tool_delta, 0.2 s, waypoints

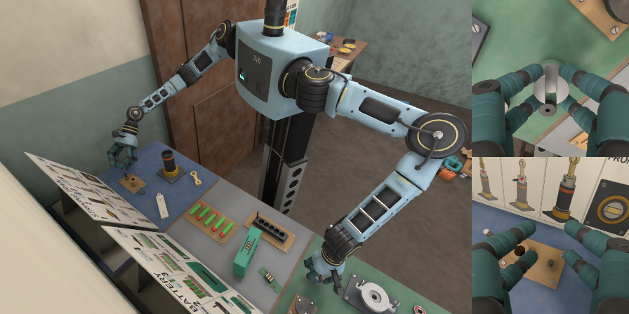R -463 714 691, -21 62 -76, -96 0 27, 28, tips 19 -22 131, 19 22 131, -19 23 131, -19 -22 131. L 277 774 286, 0 100 0, -100 0 1, 15, tips 19 16 130, 19 -15 130, -19 -15 130, -19 16 131. Base. Camera 1675, 1 69 72, 100 -2 0

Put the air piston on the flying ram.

R500499500500500500499t500500500i500501500m500500500r500499500 L510516471500500500486t499494497i500511496m500510496r500488495 B500500499
